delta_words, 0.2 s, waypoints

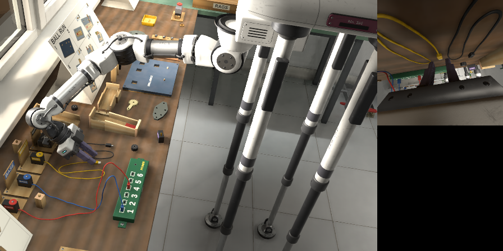R -212 1003 959, 70 71 2, -3 0 100, 27. Base. Camera 1764, 8 65 76, 99 -12 0

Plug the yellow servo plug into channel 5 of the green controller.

R right 1 down 10 away 1 tipaway 0 B500500500
